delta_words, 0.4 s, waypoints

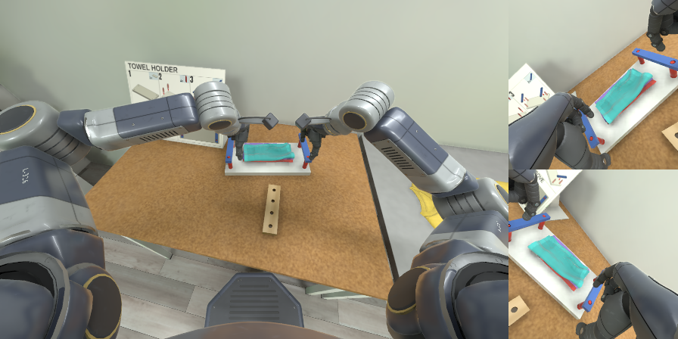R 169 381 390, 0 100 0, -17 0 98, 43, tips 15 7 124, 15 86 125, 6 44 74, -10 40 66, -21 39 60. L -37 381 391, 0 100 0, -17 0 -99, 43, tips 15 -7 124, 15 -86 126, 6 -44 74, -10 -40 66, -21 -39 60. Base. Head 0 52. Camera 1373, 0 79 62, 100 0 0

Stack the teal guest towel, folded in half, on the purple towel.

done
